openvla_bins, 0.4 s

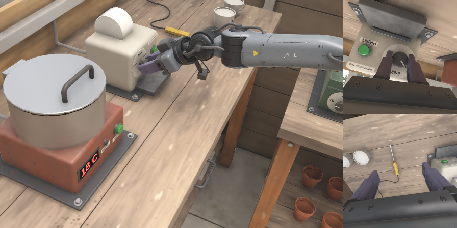R 136 -427 1099, -8 75 66, -41 58 -70, 94. L -65 -135 1049, -73 16 67, -42 67 -61, 33. Camera 1584, 8 -75 -66

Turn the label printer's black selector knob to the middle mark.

128 128 128 128 128 128 255 128 128 127 76 110 143 55
